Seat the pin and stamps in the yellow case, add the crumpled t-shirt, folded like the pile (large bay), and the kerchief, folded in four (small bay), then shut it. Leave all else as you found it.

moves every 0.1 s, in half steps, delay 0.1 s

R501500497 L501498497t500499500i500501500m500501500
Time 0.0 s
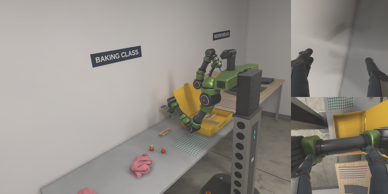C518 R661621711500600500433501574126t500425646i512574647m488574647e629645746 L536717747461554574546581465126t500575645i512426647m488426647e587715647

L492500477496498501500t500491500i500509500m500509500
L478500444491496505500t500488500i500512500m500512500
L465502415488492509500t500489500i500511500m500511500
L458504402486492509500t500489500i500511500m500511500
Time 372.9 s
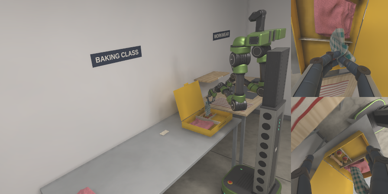C518 R716694781481598499518503402126t500425645i512574646m488574647e767662690 L652696738481594527431467565000t500505645i512494647m488494647e677663626

hold
B500502500
B500508500
B500516500
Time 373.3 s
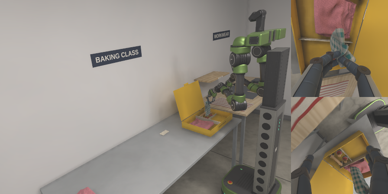C518 R716694781480598499518503402126t500425645i512574646m488574647e766662689 L652696737481594527431467565000t500505645i512494647m488494647e676663625

B500526500
B499535500
B499543500
B499549500
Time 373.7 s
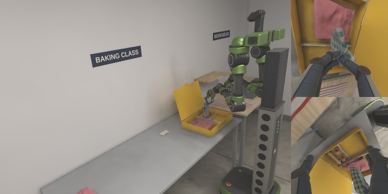C518 R707694773480598499518502402126t500425645i512574646m488574647e756662679 L643696729480594527431467565000t500505645i512494647m488494647e666663615

B499555500
B499560500
B499564500
B499566499
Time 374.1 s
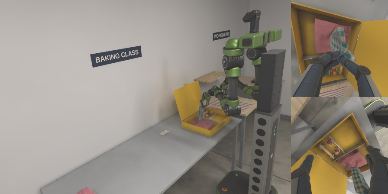C518 R689694756480598499518503402126t500425645i512574646m488574647e737662662 L625696713480594527431467565000t500505645i512494647m488494647e647663598

B499567499
B499567500
B499567500
B499564500
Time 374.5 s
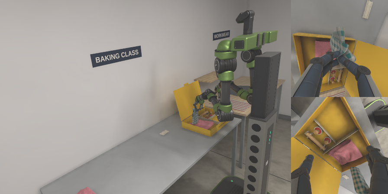C518 R667694736481598499518503402126t500425645i512574646m488574647e715662642 L603696693481594527431467565000t500505645i512494647m488494647e625663578

B500560500
B500555500
B499549500
B499542500
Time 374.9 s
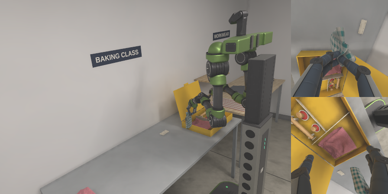C518 R648693719481598499518503402126t500425645i512574646m488574647e697662626 L584696675481594528431467565000t500505645i512494647m488494647e607663562

B499534500
B500525500
B500516500
B500508500
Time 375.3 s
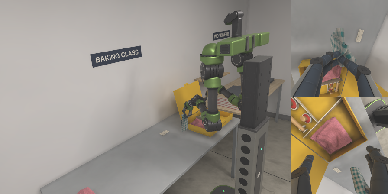C518 R638693709481598499518503402126t500425645i512574646m488574647e688662618 L574696666481594528431467565000t500505645i512494647m488494647e599663554

hold
hold
hold
hold
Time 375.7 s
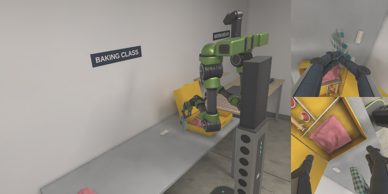C518 R638694709480598499518503402126t500425645i512574646m488574647e688662618 L574696666481594527431467565000t500505645i512494647m488494647e598663554

hold
hold
hold
hold
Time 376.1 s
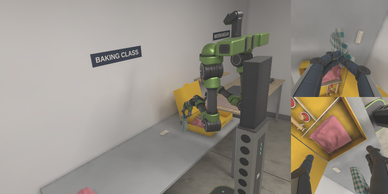C518 R637694709481598499518503402126t500425645i512574646m488574647e688662618 L573696666481594527431467565000t500505645i512494647m488494647e598663554

hold
hold
L493516515501496502500
L484532531502494506500
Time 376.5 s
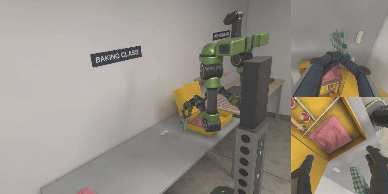C518 R638694709481598499518503402126t500425645i512574646m488574647e688662618 L574696666481594527431467565000t500505645i512494647m488494647e598664554

L476544545503492508500
L475548549505492507500
L477550549504494505500
L478554546506496504500
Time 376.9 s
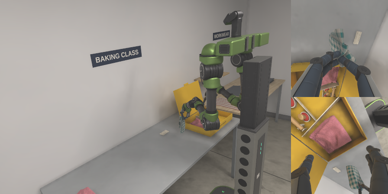C518 R637694709481598499518503402126t500425645i512574646m488574647e688662618 L569704674476593528429464561000t500505645i512494647m488494647e598664562

L480554545506498504500
L481556543506500506500
L487560534506500506500
L493562522509500507500
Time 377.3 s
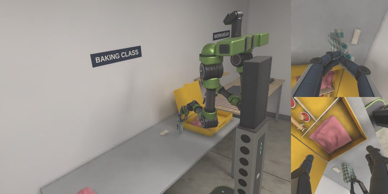C518 R638694709481598499518503402126t500425645i512574646m488574647e688662618 L566714682473591530430460559000t500505645i512494647m488494647e598663570

L501558502
L506546487
L512532474
L515522465
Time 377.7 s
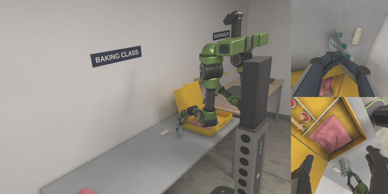C518 R638694709481598499518503402126t500425645i512574646m488574647e688662618 L565724683470590533431456557000t500505645i512494647m488494647e598663570

L517514458
L515512454497500499500
L517510453497500497500
L518512455496500495500
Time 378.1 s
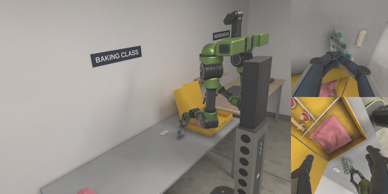C518 R638694709481598499518503402126t500425645i512574646m488574647e688662618 L568727676471590533431457558000t500505645i512494647m488494647e598664563

L518512455496500495500
L517514453
L519516453495500498500
L519518453495500498500
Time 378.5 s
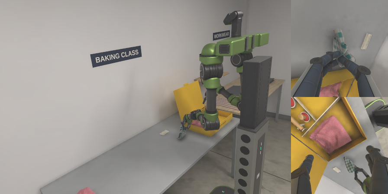C518 R638694709481598499518503402126t500425645i512574646m488574647e688662618 L571729668473591531430459559000t500505645i512494647m488494647e598664557

L520520455494500496500
L518522455496500495500
L517524453494500496500
L518524455494502496500
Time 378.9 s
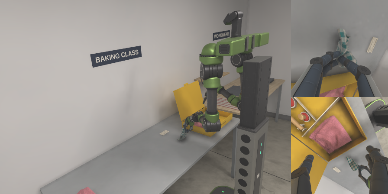C518 R637694709481598499518503402126t500425645i512574646m488574647e688662618 L574733662475593528429463560000t500505645i512494647m488494647e598663553

L518524455494502494500
L518526455494500494500
L516528456494500494500
L517530458494500494500
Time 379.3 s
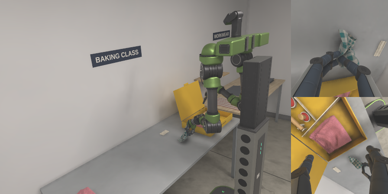C518 R637694709481598499518503402126t500425645i512574646m488574647e688662618 L578738653478595524428468561000t500505645i512494647m488494647e597663547

L515530460494500494500
L514530463494500494500
L514530463494500494500
L515528465494500494500
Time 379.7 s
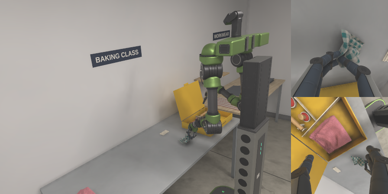C518 R637694709481598499518503402126t500425645i512574646m488574647e688662618 L580743646482596521427473563000t500505645i512494647m488494647e597662544

L514528467492500495500
L513524470492502495500
L508516480
hold
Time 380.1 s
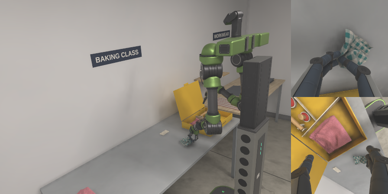C518 R637694709481598499518503402126t500425645i512574646m488574647e688662618 L583748641485598516426478564000t500505645i512494647m488494647e596662542

hold
hold
hold
L505508490506498506500
L508516482512498510500
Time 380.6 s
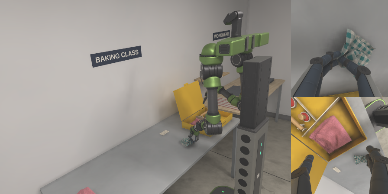C518 R637694709481598499518503402126t500425645i512574646m488574647e688662618 L583749640485597517426478564000t500505645i512494647m488494647e596662542

L510520475519498517500
L509518478521500516500
L507512483515500512500
hold
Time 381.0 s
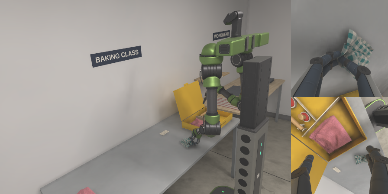C518 R637693709481598499518503402126t500425645i512574646m488574647e688662618 L584752636476593527429465560000t500505645i512494647m488494647e593661539

hold
hold
hold
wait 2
L502498495503500501500
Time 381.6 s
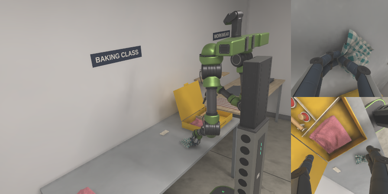C518 R637694709481598499518503402126t500425645i512574646m488574647e688662618 L584752636475593527429464560000t500505645i512494647m488494647e593661539

L504498492503500503500t500482489i500515491m500515492
L503496490506500504500t500497496i500502496m500502497
L503496490t500512500i500489499m500490500
L505496490503500503500t500516501i500486500m500486500
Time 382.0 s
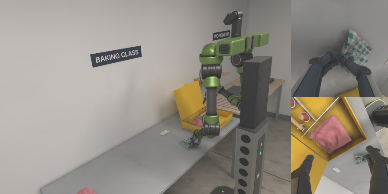C518 R637694709481598499518503402126t500425645i512574646m488574647e688662618 L585752635474592530430461559000t500507644i512492646m488492646e592661538

L505496490504500505500t500517502i500485501m500486501
L505496490504500505500t500508501i500493501m500493501
L507496489506500504500t500502500m500498500
L506492487
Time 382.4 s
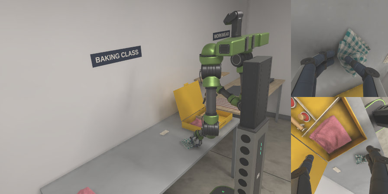C518 R637694709481598499518503402126t500425645i512574646m488574647e688662618 L586751634471590532431458558025t500522646i512479647m488480647e591661537

L508488487503500503500
L507478485
L507470485
L503460486497500497500
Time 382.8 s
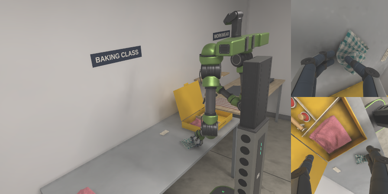C518 R637694709481598499518503402126t500425645i512574646m488574647e688662618 L587748631470590533431456558025t500521646i512480647m488480646e588660535

L498450488494500494500
L487442492488500490500
L477440496482500485500
L467444503479500482500
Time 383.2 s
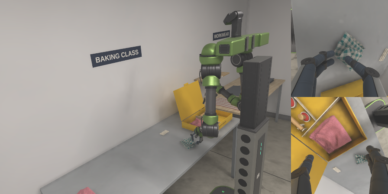C518 R637694709481598499518503402126t500425645i512574646m488574647e688662618 L586740630474592528429462560025t500521645i512480647m488480646e588658530

L461450510481502482500
L470466511487502488500
hold
hold
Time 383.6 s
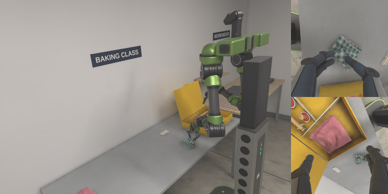C518 R638693709481598499518503402126t500425645i512574646m488574647e688662618 L580733631484597519427476563025t500521645i512480647m488480646e595658527

hold
L499500498
L499500498500498500500t500496500i500505500m500504500
L495504504499488496500t500495500i500506500m500505500
L491508510497476491500t500495500i500506500
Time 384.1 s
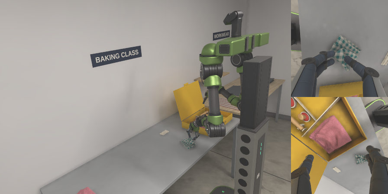C518 R637693709481598499518503402126t500425645i512574646m488574647e688662618 L580733631484597518426476563021t500520645i512482647m488482646e596658527

L486512514496466489500t500495500i500506500m500505500
L484512514495462487500t500495500i500506500m500505500
L484512514495462487500t500495500i500506500m500505500
L484512514497464486500t500495500i500506500m500505500
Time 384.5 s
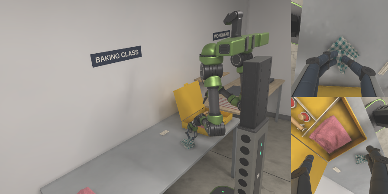C518 R637694709481598499518503402126t500425645i512574646m488574647e688662618 L577735633488598513414483548008t500513646i512489647m488488647e597660533

L483512512497464486500t500495500i500506499m500505500
L483512512496464489500t500495500m500505500
L484512514496462489500t500495500m500505500
L484512514495462487500t500495497i500505498m500504498
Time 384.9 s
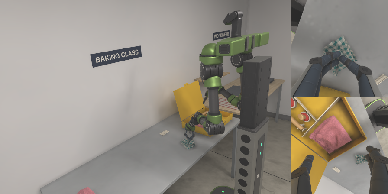C518 R637693709481598499518503402126t500425645i512574646m488574647e688662618 L574737636494599508404492525000t500507646i512495646m488494647e599662543

L483512512495462487500t500487493i500511495m500510495
L483512512495464487500t500481489i500517492m500515492
L483512512495464487500t500487493i500512495m500510495
L485512512495464487500t500494498i500506498m500504499
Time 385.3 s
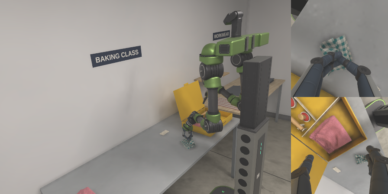C518 R637694709481598499518503402126t500425645i512574646m488574647e688662618 L571740639501600505400501503000t500502643i512498645m488497645e599663552

L483512512496464489500t500501501i500500501m500499501
L483512512496464489500t500501501m500499501
L483512512497462486500
L485512512497464486500i500501499
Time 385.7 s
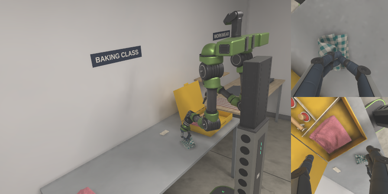C518 R637694709481598499518503402126t500425645i512574646m488574647e688662618 L568742641508600504402508480000t500505645i512497647m488496646e598664560

L490508508497476492500i500500499
L495502504499488496500t500500499
Li500501499
L501498497t500499499m500501499
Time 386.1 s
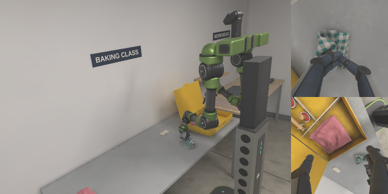C518 R637694709481598499518503402126t500425645i512574646m488574647e688662618 L567743642511599504405512470000t500505644i512496646m488496646e597663564

hold
L501502497
L499510498m500501500
L500522500
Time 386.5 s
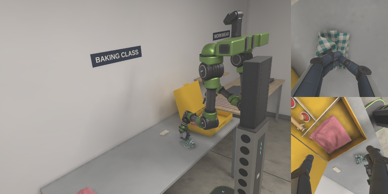C518 R638694709481598499518503402126t500425645i512574646m488574647e688662618 L567744642511599504405512470000t500505644i512497646m488496646e597663564

L500528500
L502530499
L501530497
L501530497
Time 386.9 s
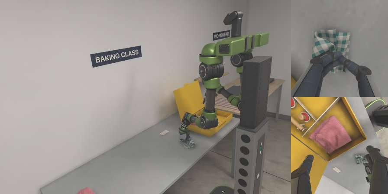C518 R637694709481598499518503402126t500425645i512574646m488574647e688662618 L567749642511599504405512470000t500505644i512497646m488496646e597663566

L501524497
L501516497
L501510497
L499508498t500495498i500506498m500504498
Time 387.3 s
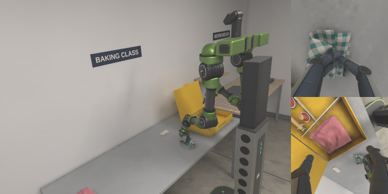C518 R637694709481598499518503402126t500425645i512574646m488574647e688662618 L567753642511599504405512470000t500505644i512497646m488496646e596663567

L500510500t500487494i500512495m500510495
L500508500t500480488i500518491m500516491
L502506499m500515492
L501502497
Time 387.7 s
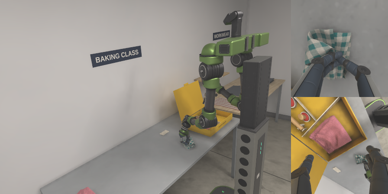C518 R637694709481598499518503402126t500425645i512574646m488574647e688662618 L567754642511599504405512470000t500502643i512499645m488498645e596663568

Lt500483490
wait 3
L504498499t500488493i500511494m500509495
L506498500t500506500i500493500m500492500
L509498501t500527503i500476502m500479502
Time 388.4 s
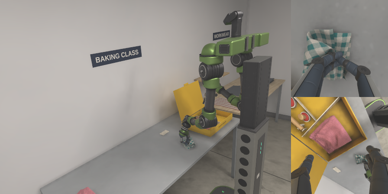C518 R637694709481598499518503402126t500425645i512574646m488574647e688662618 L567754642511599504405512470000t500502643i512499645m488498645e596663568

L509498501t500532503i500471501m500473502
L509498501t500528502m500478502
L509498501t500515500i500483500m500482500
L509500501t500510500m500490500
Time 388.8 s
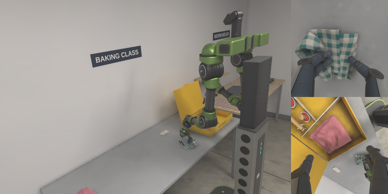C518 R638694709481598499518503402126t500425645i512574646m488574647e688662618 L569754643511599504405512470046t500534645i512470647m488471647e596663568

L509500501t500507500
L509500501
L511498500
L511498500
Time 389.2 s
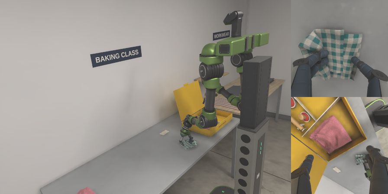C518 R637694709481598499518503402126t500425645i512574646m488574647e688662618 L570754643511599504405512470057t500540645i512465647m488465647e596663568

L511498500t500500501
L509498501t500498500i500502500m500502500
L509498501t500493499i500505499m500505499
L510498503t500490499i500507499m500507499
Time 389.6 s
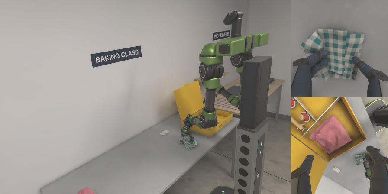C518 R637694709481598499518503402126t500425645i512574646m488574647e688662618 L572754644511599504405512470054t500538645i512467647m488467646e597663568

L510498503i500506499m500506499
L510498503i500504500m500504500
L509498501i500503500m500503500
L509498501
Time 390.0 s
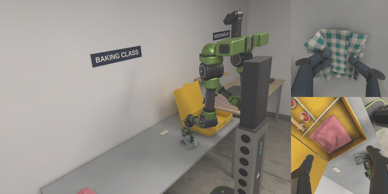C518 R637694709481598499518503402126t500425645i512574646m488574647e688662618 L574753644511599504405512470041t500530645i512473646m488473646e597663569

L509498501
L509498501
L509498501t500500501m500500501
Lt500501501i500500501
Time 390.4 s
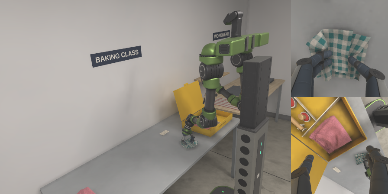C518 R638694709481598499518503402126t500425645i512574646m488574647e688662618 L575753645511599504405512470040t500530645i512474646m488474646e597663569

L504500499
hold
Lt500499500i500501500m500501500
L501498497
Lt500499500
L504498499t500508501i500491501m500491501
L506498500t500523502i500475502m500475502
L507498502t500530500i500467500m500467500
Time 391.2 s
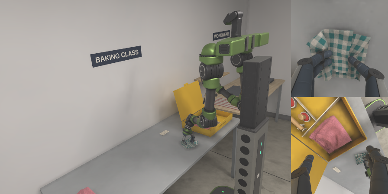C518 R637694709481598499518503402126t500425645i512574646m488574647e688662618 L576753645511599504405512470048t500535646i512470647m488470647e597663569

L507498502t500525499i500472499m500472499
L509498501t500516498
L508498499t500509498
L508498499t500504499m500497499
